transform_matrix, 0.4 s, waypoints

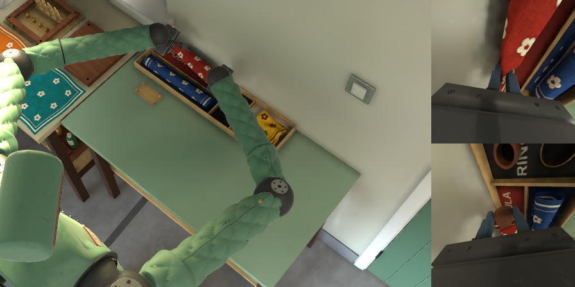R 943 173 83, 43 31 -85, -89 -1 -46, 39. L 965 437 74, 49 17 -86, -87 0 -50, 12. Base. Camera 16 -562 1809, 36 30 -88, 64 -77 0
right matrix: 0.148 -0.889 0.433 0.943 -0.950 -0.007 0.311 0.173 -0.273 -0.457 -0.846 0.083; gripper: 0.039
left matrix: 0.084 -0.867 0.491 0.965 -0.986 -0.001 0.167 0.437 -0.144 -0.498 -0.855 0.074; gripper: 0.012
base: 0.000 0.000 0.000

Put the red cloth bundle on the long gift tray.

right matrix: 0.144 -0.893 0.427 0.944 -0.952 -0.008 0.305 0.174 -0.269 -0.451 -0.851 0.079; gripper: 0.000
left matrix: 0.085 -0.866 0.494 0.965 -0.986 0.000 0.169 0.437 -0.146 -0.501 -0.853 0.072; gripper: 0.010
